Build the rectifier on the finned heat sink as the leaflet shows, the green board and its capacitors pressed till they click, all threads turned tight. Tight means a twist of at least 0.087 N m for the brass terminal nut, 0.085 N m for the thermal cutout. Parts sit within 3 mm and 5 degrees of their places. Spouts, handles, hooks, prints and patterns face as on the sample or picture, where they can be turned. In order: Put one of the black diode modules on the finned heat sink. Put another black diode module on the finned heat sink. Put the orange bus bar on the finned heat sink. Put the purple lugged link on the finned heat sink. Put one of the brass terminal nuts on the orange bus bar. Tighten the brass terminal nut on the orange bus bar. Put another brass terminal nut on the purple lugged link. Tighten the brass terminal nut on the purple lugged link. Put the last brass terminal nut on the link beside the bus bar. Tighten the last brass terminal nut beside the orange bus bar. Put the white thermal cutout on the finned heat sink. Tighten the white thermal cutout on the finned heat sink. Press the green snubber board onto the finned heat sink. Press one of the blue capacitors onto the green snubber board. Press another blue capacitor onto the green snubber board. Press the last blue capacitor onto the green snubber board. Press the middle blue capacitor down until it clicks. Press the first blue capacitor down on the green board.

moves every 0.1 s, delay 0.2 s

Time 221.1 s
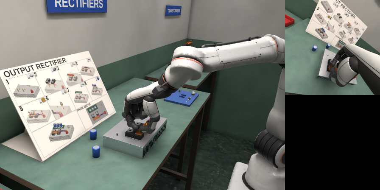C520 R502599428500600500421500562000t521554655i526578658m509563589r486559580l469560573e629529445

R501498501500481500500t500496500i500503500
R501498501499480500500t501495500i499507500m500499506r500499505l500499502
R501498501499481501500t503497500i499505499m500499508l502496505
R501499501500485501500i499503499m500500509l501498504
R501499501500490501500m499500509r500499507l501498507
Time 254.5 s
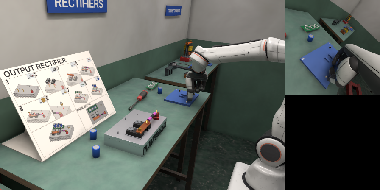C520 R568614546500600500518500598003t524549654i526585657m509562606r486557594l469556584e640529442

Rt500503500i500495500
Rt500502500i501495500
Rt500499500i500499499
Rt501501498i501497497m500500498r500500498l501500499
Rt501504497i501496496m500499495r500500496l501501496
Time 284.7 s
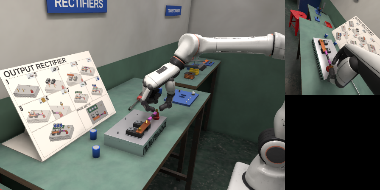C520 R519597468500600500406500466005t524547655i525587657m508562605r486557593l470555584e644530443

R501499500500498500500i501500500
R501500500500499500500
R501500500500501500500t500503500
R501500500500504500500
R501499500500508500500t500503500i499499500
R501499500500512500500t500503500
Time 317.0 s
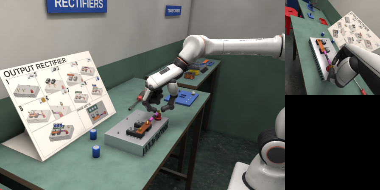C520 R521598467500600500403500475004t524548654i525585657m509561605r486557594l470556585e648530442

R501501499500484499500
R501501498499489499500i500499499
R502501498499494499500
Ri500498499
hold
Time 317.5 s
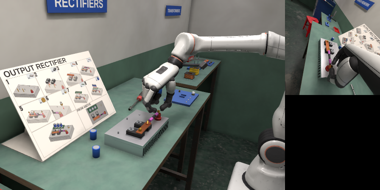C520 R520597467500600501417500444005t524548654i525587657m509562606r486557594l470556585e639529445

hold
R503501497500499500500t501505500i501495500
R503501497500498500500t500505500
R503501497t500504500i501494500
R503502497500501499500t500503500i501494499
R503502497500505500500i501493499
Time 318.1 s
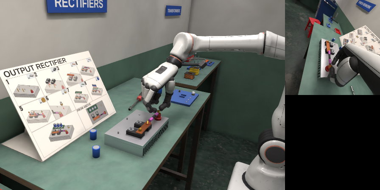C520 R520597467500600500418500442001t524552654i525586658m509561605r486557594l470556585e638529446

R504502498500509500500t500503500i501493499
R504502498500514500500t500498500i501493499
R504502498501518500500i501492498
R504503498501521500500i501492498
R504503499501523500500
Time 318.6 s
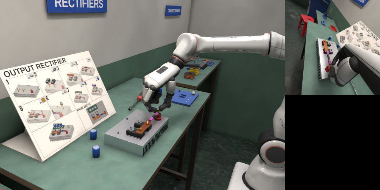C520 R520597467500600499410500457000t524552655i525583658m509561605r486557594l470556585e641529444

R503503500500523500500i501493499
R502502500501523500500t500502499i500498499l500500499
R502502500501522500500t501505498i501496498m500501497r500500497l500500497
R503502500501520500500m500500496r500500496l500500496
R503501500501520501500i501496498m500500495r500500496
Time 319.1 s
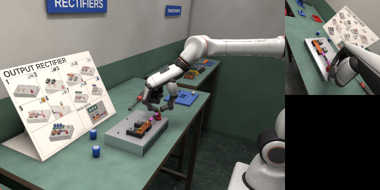C520 R521597466501600499400501497000t524552654i526578657m509561605r486557594l470556584e651531441

R502501500501520501500i501495497m500500495r500500496l501501496
R502501500501520500500t501504498i501494497m500500495r500500496
R502501500501521500500m500500496r500500496l501501497
R502501500500523500500t500504498i501493497m500500496r499501496l500501497
R502501500500524500500t500505498m500500496r499501496l500501497
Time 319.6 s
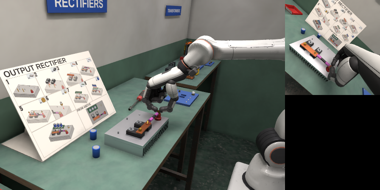C520 R521598467500600500406501534000t525553654i526579657m509562597r486557587l470557578e656532443

R502501500501527500500i501492496m500500496r500501496l500501497
R502501500501530500500m500501496r500501497l500501497
R502501500500532500500r500502498
R501501500500531500500t500504498i501494497
R501501499501525500500t500501499i500498499m500500501r500500501l500500501
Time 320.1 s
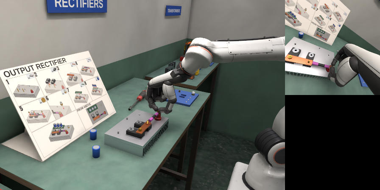C520 R521598466500600499433500574000t525554654i526579657m509563591r486558581l469559574e653531447

R501501499501516499500t500499500i500501500m500499502r500499501
R501501500500503499500i500502500
R500501500500490500500t500497500i500502500
R501500501500479500500t500497500i500503500
R500499501501472500500t500497500
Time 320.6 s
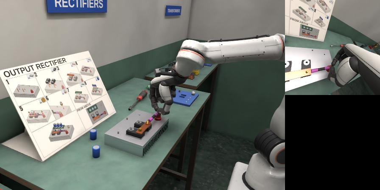C520 R522598466500600499456501590000t525553654i526581657m509562592r486558582l469559574e644529448

R500498501500469501500t500499500i500502500
R500498501500468501500m500500501r500500501l501499501
R501498501500472501500m500500505r500499503l500499502
R500498501500475502500t500500501m500500509l501496505
R500498501500477502500m500500509r500499508l501497505
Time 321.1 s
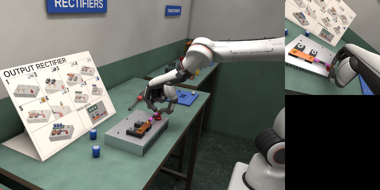C520 R522598466502600500416502555001t524550654i526584657m509562593r486558583l469558575e654531446

R500498501500478501500t500499501m500500507l502498504
R500499501499480501500r500500506l501500502
R500499501499481501500m500500503l501500503
R500499501499480501500i499500500r499500503
R500499501499480501500l500500502
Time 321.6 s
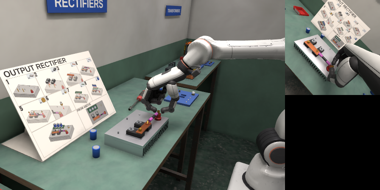C520 R521598466501600500401501516002t524549655i526584657m509562604r486557592l470555581e655532442

R500499501500480500500l500501502
R500500501500478500500t500499500i500501500
R500500500499476500500
R500500500499476500500t500499500i500501500
R500500500500477499500
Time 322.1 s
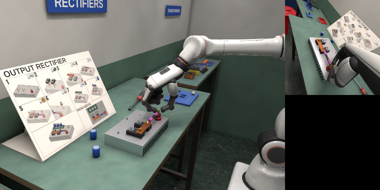C520 R521598467500600501403500477003t524549655i525585657m509561605r486557594l470555584e650530441

R500501499500479499500
R501501499499483499500
R502501498499488499500
hold
hold
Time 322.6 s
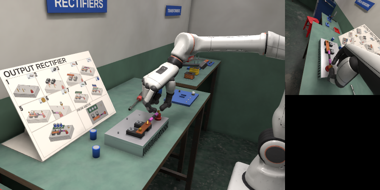C520 R520597467500600500418500443004t524548655i525587657m509562605r486557594l470555585e639529445

hold
R503501497500498499500t500505500i501495500
hold
Rt500505500i501494500
R504502497500501500500t500503500i501493499
R504502497500505500500t500498500i501493499
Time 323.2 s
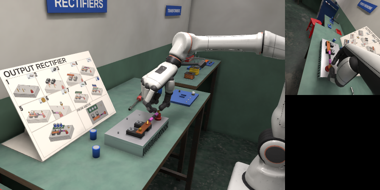C520 R520597467500600500420500440000t524552655i525586658m509562605r486557594l470555585e637529446

R504502498500509499500i501492498
R504503498500514499500i501492498
R504503499501519500500i501492498
R505503499501522500500
R504502499501523500500i501493499
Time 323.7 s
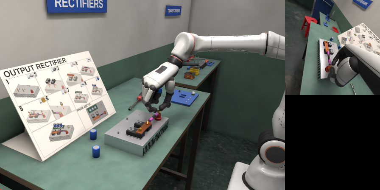C520 R520597467500600499413500451000t524551655i525582658m509561605r486557594l470555585e640529444

R503502499501523500500t500502499i500498499m499500500r500500499
R503502500501523500500t501504498i501497497m500500497r500501497l500500498
R503502501501522501500i501497498m500500496r500500496l501500496
R502502501501521501500t500503499m500500495r500500496
R502501500501520500500i500495498m500500495r500500496l501501496
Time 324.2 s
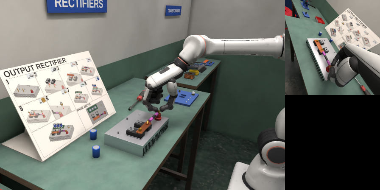C520 R521597466501600499400501491000t525553654i526578657m509562605r486557593l470556584e651531441

R502501501501520500500t500504499m500500495r500500496l501501497
R502501501501521500500i501494497m500500496r500501496l500501497
R502501501501521500500t500505498m500500496r500501496l500501497
R502502500501522500500i501493497m500500496r500501496l500501497
R502502500501524500500t501506497m500501496r500501496l500501497
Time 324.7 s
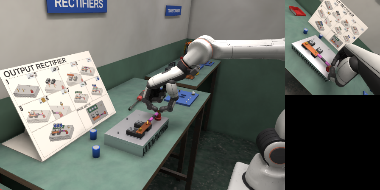C520 R521598467500600499404501528000t525553654i526579656m509562597r486557587l470557578e656532443

R502501500500527500500m500501497l500501497
R502501500500529500500m500501497r500502497
R502501500501530500500
R502501500501530500500t500504498i501494498m500501499l500501499
R502501500501524500500t500501499i500498499m500500501r500499501l500500501
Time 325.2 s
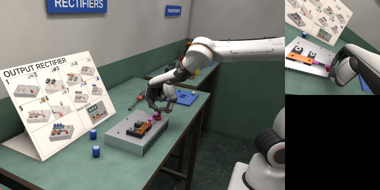C520 R521598466500600499427501569000t525553654i526579656m509563591r486559581l469558573e653531447

R501501500500517500500t500499500i500501500
R501501500500503499500i500502500
R500501500501490499500t500497500i500502500
R501500501501479500500t500497500i500503500
R501499501500472500500i499503500
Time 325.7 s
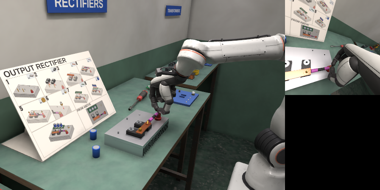C520 R522598466500600499455501589000t525553654i526580656m509563591r486559581l469559574e645530448

R501498501500470501500
R500498501500470501500
R500499501500472501500m500499505r500499503l501498503
R500499501500474501500m500499508r500497504l501497504
R500498501499477502500m500500509r500499508l500499503
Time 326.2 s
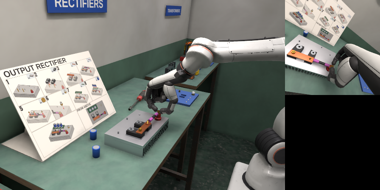C520 R522598466502600500419501558002t525550654i525584656m509563591r486559582l469559574e654531446

R499498502499480502500m500500503l501500502
R500499502500480501500m499500503r500501505l501500502
R500499501500480501500m499500503r500500503l501500502
R500499500499480501500r500500503l500500502
R500499501499480500500m500500503l500500502
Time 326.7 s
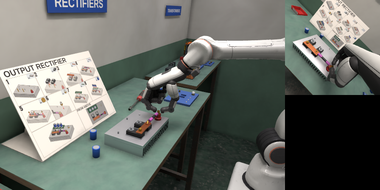C520 R521598467501600500402501518002t525550654i525584656m509562600r486557590l470556579e655532442

R500499501500479500500m500500503l500500502
R500500501500478500500t500498501i500501500m500500503r499500501l500500502
R500499500499477500500l500500503
R500500500499476500500
R500500500499476499500
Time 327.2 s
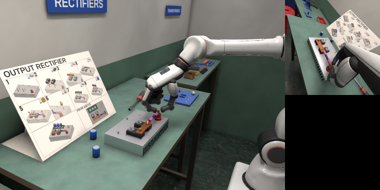C520 R521598467500600501402500479002t525549654i525585657m509561604r486557593l469556582e649530441

R501500499499479499500l501499501
R501501499500483499500
R502501498500488499500
R502501498499493499500
hold
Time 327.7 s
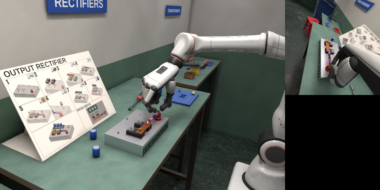C520 R520597467500600501418500443005t525548655i525587657m509561605r485557594l470555585e638529445

Ri501498499
hold
Ri501497499
hold
R504501497t500503499i501496499
R504501497501499500500t500505500i501494500
R504502496501498500500
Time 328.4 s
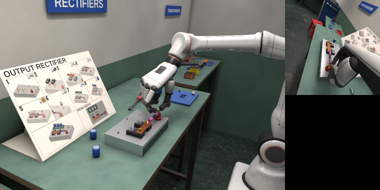C520 R520597467500600500421500438005t525548655i525586657m509561605r485557594l470555585e636529446

R504503496500499499500t500503500i501494499
R504503497500501499500t500503500i501493499
R505503497500505499500t500503500i501493499
R505503497500509500500t500498500
R504504497500515500500t500498499i501492498
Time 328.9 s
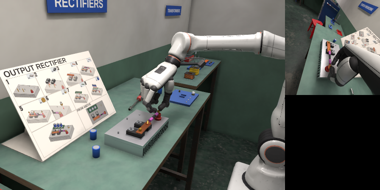C520 R520597467500600500421500439000t524553655i525585658m509561605r485557594l470555585e636529446

R504504498501520500500
R505503499501523500500i501493499
R505503499501524500500i501493499
R504503499501524500500
R503503499501524500500i501498499
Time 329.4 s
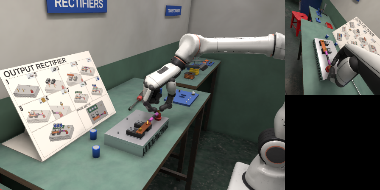C520 R520597467500600499405500469000t524551655i526581658m509561605r485557594l470555585e644530443

R502503499501522500500t500503499i501497498m499501499r500500499l500500499
R502502500501521500500t500504499i501496498m499500496r500501496l501501497
R502501500501521500500t501503499m500500495r500500496l501501496
R502501500501521500500m500500495r500500496l501501496
R502501500501521501500t501503499i500495498m501500496r500500496l500500497
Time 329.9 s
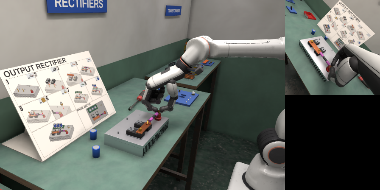C520 R521598466501600499401501510000t524553654i527578656m508562602r486557591l470556583e653531442

R502502500501521501500m501500496r500501496l500501497
R503502500501523500500t501504498i501494497m501500496r500501496l500501497
R503502500501525499500i501493497m500500496r500501496l501501497
R502502500501528500500t500505498m500501496r500501496l501501497
R502501500500532500500m500501496r500501497l500501497
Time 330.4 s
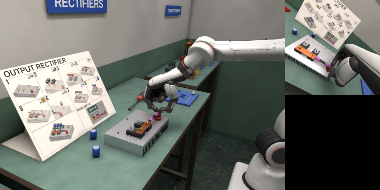C520 R521598466500600499413501549000t525553654i526579656m509562595r486558585l469557577e656532444

R502501500500533500500i501492496m500501497r500501497l500501497
R502502500501531500500t500504498i501494497l500501499
R501502499501525500500t500501499i500498499m500500501r500500501l500500501
R501502499501517499500t500499500i500501500
R501501500500504499500i500502500
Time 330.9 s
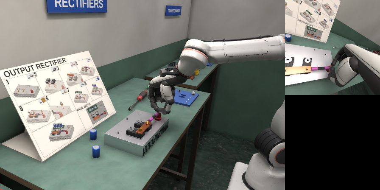C520 R521598466499600499452500588000t525553654i526579656m509563591r486559581l469559573e647530448

R501501500500490499500t500497500i500502500m500500501
R501500501501478500500t500496501i499503501
R500499501501471501500t500496500
R500499501500469501500t500499500
R500499501500469501500i500501500
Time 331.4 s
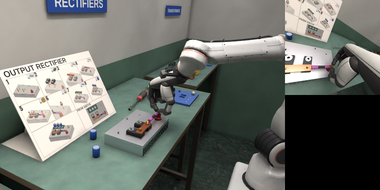C520 R522599466501600500442501581001t524550654i525582657m509563592r486558583l469559575e647530448

R500498501500471501500
R500498501500474501500i500500499
R500498501500477502500i500500499m500499504r500499503l500500502
R500498501500479502500m500499508r500500505l500500504
R500498501499479501500m499499509r500500506l501497507
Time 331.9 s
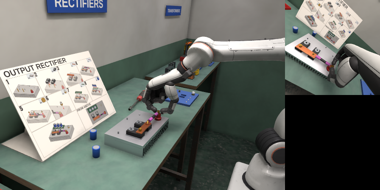C520 R521599466502600500408502540002t524550654i525583657m509563593r486558583l469559575e655531445

R500499501499480501500t500500501m499500507r500500505l501499504
R500499501499480501500l500500502
R500499501500480501500m500500503r500500503l500500502
R500499501500479500500r500500503
R500500500500479500500t500498500i500501500m500501502
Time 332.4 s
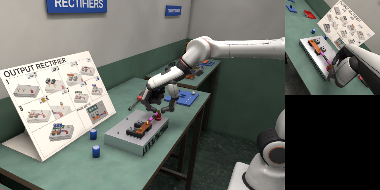C520 R521598466501600500400501503002t524550655i525584656m509561603r486558590l469557581e654531442

R500500500499477500500r500499502l501499501
R500500500499477500500i500501500l501499501
R500500500499478500500l501499501
R501500499500479499500
R501500499500483499500
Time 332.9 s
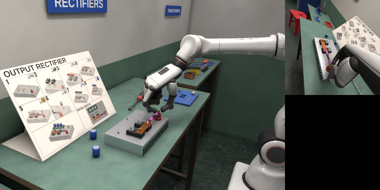C520 R521598467500600501407500463005t524548655i525586657m509562605r486557594l470556584e646530442

R501501498499488499500
Ri500498500
hold
R503501497500499500500
R503501497
